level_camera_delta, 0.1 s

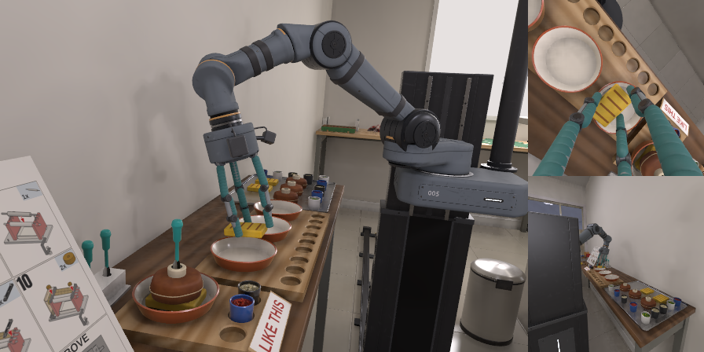R -11 272 760, 28 96 -7, 92 -29 -25, 59. Base. Camera 359, 1 22 98, 100 -5 0

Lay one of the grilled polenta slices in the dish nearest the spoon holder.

R499506471499500500499
